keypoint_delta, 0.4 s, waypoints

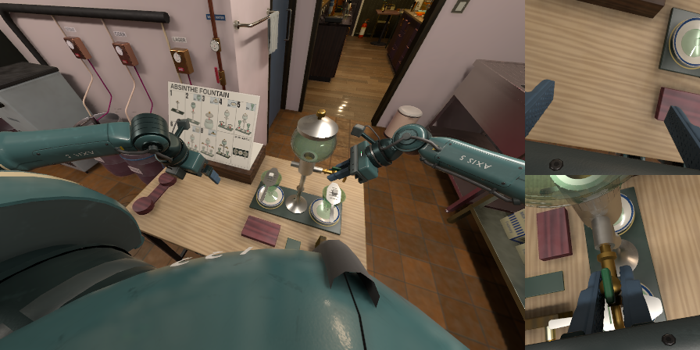R 219 411 363, -58 79 20, 32 0 95, 16. L -192 399 352, 12 94 32, 94 0 -35, 110. Base. Head 20 49. Camera 642, 0 75 66, 100 0 0

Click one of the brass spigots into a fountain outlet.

R494500502502500509496500492 L500500500
